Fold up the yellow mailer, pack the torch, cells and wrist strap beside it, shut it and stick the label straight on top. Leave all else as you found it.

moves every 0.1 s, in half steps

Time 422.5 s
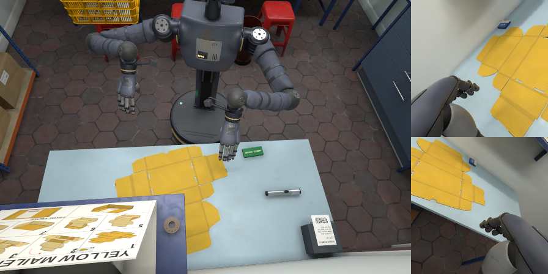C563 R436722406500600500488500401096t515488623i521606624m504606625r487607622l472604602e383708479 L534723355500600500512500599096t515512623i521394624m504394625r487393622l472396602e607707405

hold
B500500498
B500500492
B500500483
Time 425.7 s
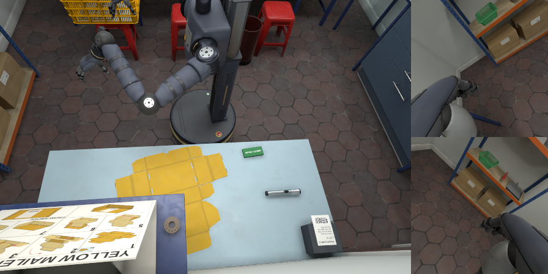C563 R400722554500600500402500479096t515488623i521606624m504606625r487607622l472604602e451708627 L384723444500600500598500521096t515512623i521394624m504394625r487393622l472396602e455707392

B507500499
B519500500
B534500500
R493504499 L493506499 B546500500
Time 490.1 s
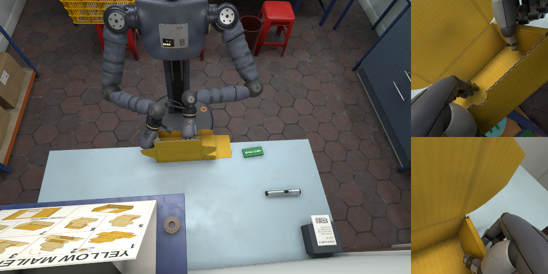C563 R458760362521597489428508431002t526528622i518545623m506546563r490543556l478542551e402736427 L495763380505599490504510599096t515516620i521394624m503396624r487393622l472396602e572719430

Rt496512498i504482490
R502502499t498504499i501494497 Lm501495502
R504496498t500499500i500501500 Lm501494502
R504480500499494498500t500498500i500502500
R505460502496486497500t499496500i500502499e484488491 Lt500498502m501493501
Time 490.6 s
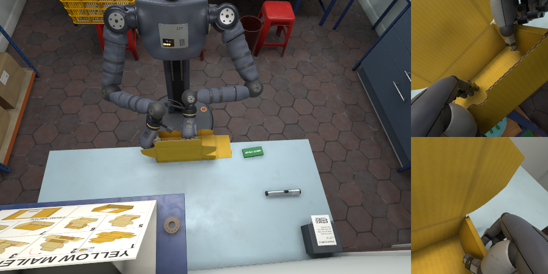C563 R458759362521597490429508430005t527527622i517549624m506546563r490543556l478542551e401735427 L495763380505599489504510599096t515516620i521394624m504396625r487393622l472396602e572720430

R505440504494478497500t500495500i500501499e475482484 Lt500497503
R503428505494472497500t495488501i498520500m500498504r500498503l500499504e471480484
R496436502494468497500t492487502i498529500m500497505r500499503l500499503e464478492
R487452498492466498500t492492502i499529500m500499505r500498506l501498505e453478500 Lm501499501
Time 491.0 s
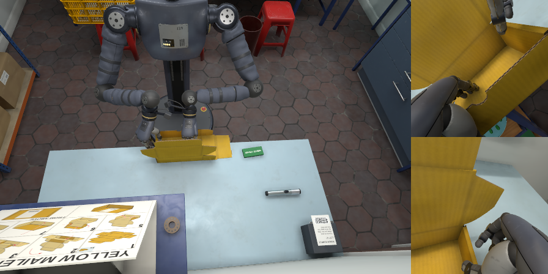C563 R459745364525596489443506418020t524518623i516562624m506544565r490542558l478541553e395731424 L495764380505599489504510599096t515513623i521394624m504389625r487393622l472396602e572720430

R478470496492466498500t494499501i500511501m500500506r500499504l500500503 Lm501501501
R468482495491464496500t496503500i500500501m500500506l500500503 Lm501504501
R465490494491464496500i500496501m500500505r500500502l500500503 Lm501506502
R467492493491464496500r500500502l500500502 Lm501507502
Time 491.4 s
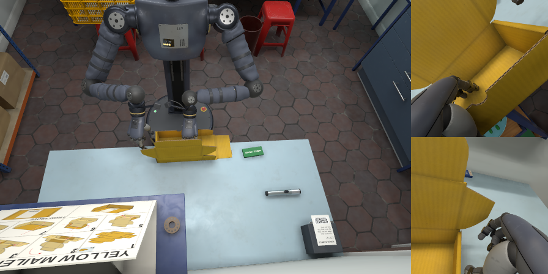C563 R453738364530595490467500406031t516515624i515580625m506543572r490541562l478540557e381726428 L495764379505599490504510599096t515513623i521394624m504387624r487393622l472396602e572720430

R467492493491464496500i500499500r500500502 Lm501508502
R467490493491464496500r500500502l501500501 Lm501509502
R467492493491464496500 Lm500510502
R467492493491464496500 Lt500499500m500511502
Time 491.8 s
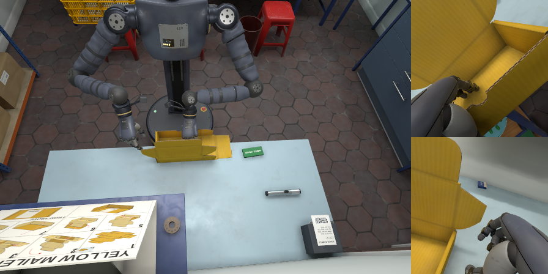C563 R445736363536593493497493400030t515516624i515578625m506543574r490541565l479540559e366719436 L495764379505599490504510599096t515513623i521394624m504388624r487393622l472396602e572720430

R467492493494464497500l500499501 Lm500513503
R469490489493464495500 Lm501514503
R473490476494464492500 Lm501514503
R481490460495464491500 Lm501515503
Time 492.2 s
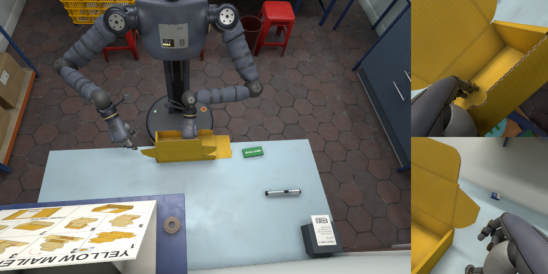C563 R439734361540592497521488403030t515516624i515578625m506543574r490541566l479539560e357710440 L495764379505599490504510599096t515512623i521395624m504388624r487393622l472396602e572720430

R492490438499466489500 Lm501516503
R504490427502468487500 Lm501517503
R525490446503476489500 Lt501500500m501518503
R542494473502484492500 Lm500519503
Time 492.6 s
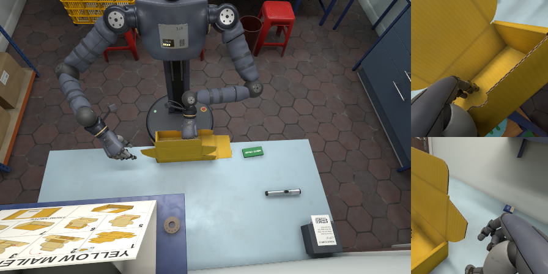C563 R440731348547588509544485412030t515516624i515578625m506543574r490541566l478539560e363709430 L495764379505599489504510599096t515512623i521395624m504390624r487393622l472396602e572720430

R543496504
R535498527 Lt500499500i500499500m500519503
R517502545 Lm500520503
R504502554 L503518505511498499500t500498500m500521503
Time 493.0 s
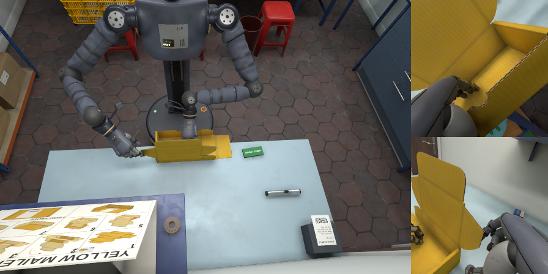C563 R447730353548587511547484413030t515516624i515578625m506543574r490541566l478539560e364711429 L495764379505599489504511599096t516511623i521395624m504390624r487393622l472396602e572719430

R501502556498498501500
R505504556499496503500i500499500 Lt500497501m501522503
R517506552498494508500i500498500 Lt500497501
R530506548493490513500i501497500 Lt500497501i501498499m501521502
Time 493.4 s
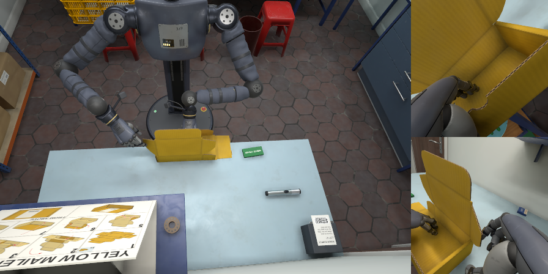C563 R448731365546588510549484414031t515516624i514580625m506543574r490541566l478539560e359709436 L495763379505599489503511599096t515509623i521395625m504393625r487393622l472396602e572720430

R543500534492486518500i501496500 Lm500521502
R550494517490484524500 Li500498499
R540488508489484522500i502497500
R524488510490486519500i502498500 L506522506512500501500
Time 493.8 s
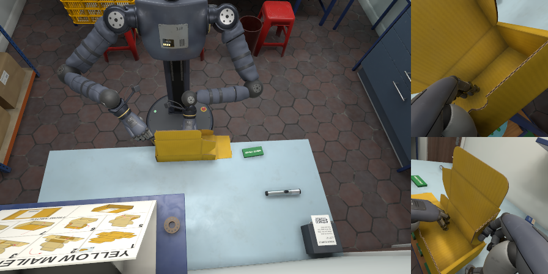C563 R456730370532594507559486420029t515516624i514577625m506543574r490541566l478539560e363711430 L495763378505599489504511599096t515508624i521397625m504395625r487393622l472396602e572720430

R497494533492488515500 L506522508512502505500i500496499
R483502550493488513500 L506522508513502511500t500500499i500497499
R503512535491486516500i500501500 L507522510515502515500m500516502
R533520507489484522500 L507522510514504518500t500499500m500515502
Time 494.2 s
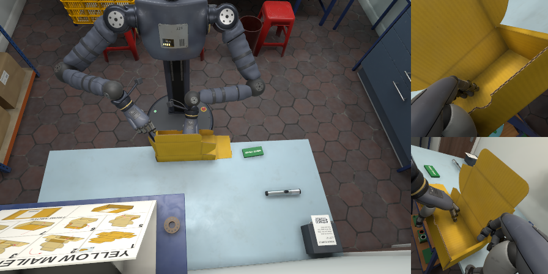C563 R455730378519598502569489428029t515516624i516576625m506543574r490541566l478539560e362709430 L495763379497599490505510599096t516507623i521394624m504396625r487393622l472396602e576719432

R551524493487482527500i499502500 L507524510514504518500t500501501
R554526491487482527500 L507524510514504518500t500503501m501515503
R550528492488484524500 L506524511514504518500t500503500m501514503
R543534486490486519500 L504526512515504515500t499503499
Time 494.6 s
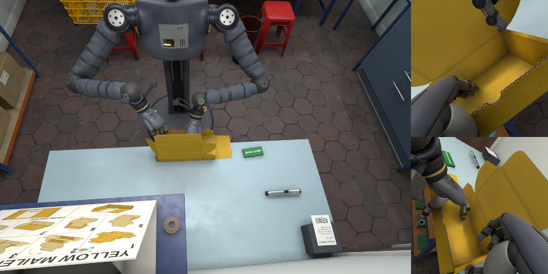C563 R465736377499600494579497439029t515516624i515578625m506543574r490541566l478539560e374713419 L496762379484598491506510599096t516510624i521394624m504395625r487393622l472396602e581719437

R537544476493490513500 L501526511515504510500t499503499
R530554466495494507500 Lt499502499m500515502
R520560465 Lt500501500m500515502
R514564470500500500500 Lm500514502
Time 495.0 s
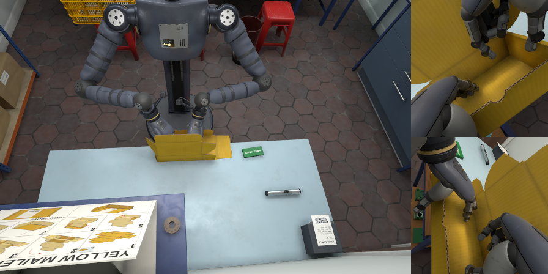C563 R472745372493599490582500443029t515516624i515578625m506543574r490541566l478539560e382717417 L496762379480598492507510599096t515513623i521394624m504395625r487393622l472396602e583718438

R508564477
R504560486 L498522510t500499500
R501548493 L500502513e505488493
R500538496 L509482518512504501500e517476493
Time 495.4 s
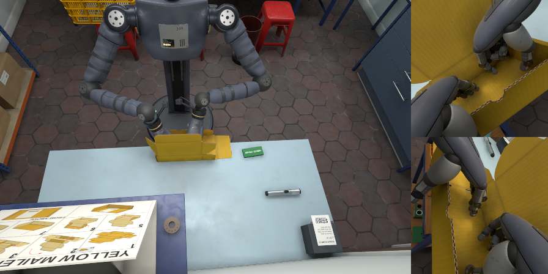C563 R473760368493599490582500443030t515516624i515578625m506543574r490541566l478539560e384721419 L496762380480598493507508599096t515512623i521394624m504397626r487393622l472396602e583717438

R499528498 L539474513506508499500
R501524502 L572472507502512499500m500496500
R499526503 L595480504500516500500m500488498
Rt500501501 L606490498499518498500m500488498
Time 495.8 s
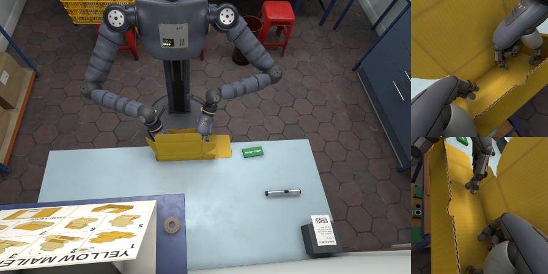C563 R474761367493599489582499443030t514515624i514576625m506543574r490541566l478539560e385722420 L510756383480598496516507598096t515512623i521394624m504402627r487393622l472396602e596708445

Rt501501501i501502501 L609492496497518499500m500492498
L600492497497516499500e557426560
Ri501503501 L562494497497510499500
L520500496
